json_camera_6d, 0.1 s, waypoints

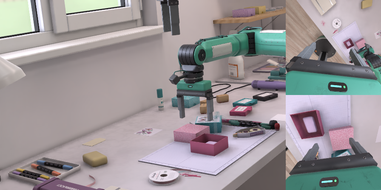R 180 70 1614, 9 97 21, -79 -6 61, 99. L 73 -173 1240, 10 97 22, -12 -20 97, 110. Camera 532, -10 -97 -22
{"right": {"position": [0.180, 0.070, 1.614], "rotation": [-0.608, 0.218, -0.764, -0.789, -0.058, 0.611], "gripper": 0.099}, "left": {"position": [0.073, -0.173, 1.240], "rotation": [-0.987, 0.122, -0.101, -0.125, -0.203, 0.971], "gripper": 0.110}}

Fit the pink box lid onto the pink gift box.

{"right": {"position": [0.170, 0.079, 1.645], "rotation": [-0.621, 0.221, -0.752, -0.778, -0.061, 0.625], "gripper": 0.110}, "left": {"position": [0.073, -0.173, 1.240], "rotation": [-0.987, 0.121, -0.101, -0.125, -0.205, 0.971], "gripper": 0.110}}
